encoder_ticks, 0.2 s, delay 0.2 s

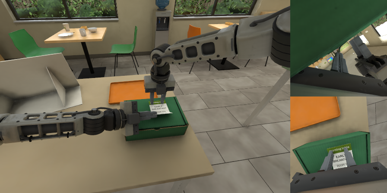R joints 108 9 -125 73 -64 64 47, 526 -52 878, 7 1 -100, 12 -99 0, 34. L joints 67 43 -97 112 -7 -7 23, 442 -30 884, 39 -88 -27, 65 6 75, 0. Torso joints 356. Base. Head 0 40. Camera 123 0 1239, 77 0 -64, 0 -100 0
3279,2156,624,2884,1315,2774,2578,34,2813,2542,946,3321,1967,1973,2309,0,356,0,0,2048,2049,2502

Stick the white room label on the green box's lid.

3262,2150,618,2878,1307,2761,2582,34,2742,2543,999,3305,1931,1994,2294,12,355,0,0,2048,2048,2502
